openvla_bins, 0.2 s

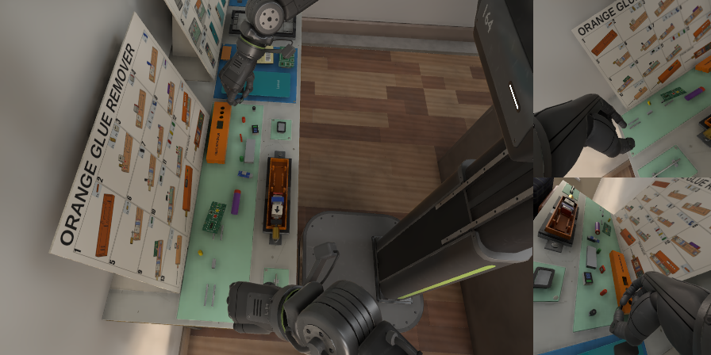R -63 -188 823, -2 45 89, -67 66 -34, 4, tips 15 27 90, 15 49 92, 6 37 54, -9 35 48, -18 34 44. L -21 180 535, -1 25 97, 100 7 0, 9, tips 12 -24 105, 13 -55 105, 6 -36 62, -8 -34 55, -18 -32 50. Base. Camera 687, 2 -45 -89

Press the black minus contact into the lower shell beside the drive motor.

137 146 115 128 139 149 1 128 128 128 128 128 128 128 128 128 128 128 128 128 128 128 128 128 128 128 128 128 30 128 128 128 128 128 128 128 128 128 128 128 128 128 128 128 128 128 128
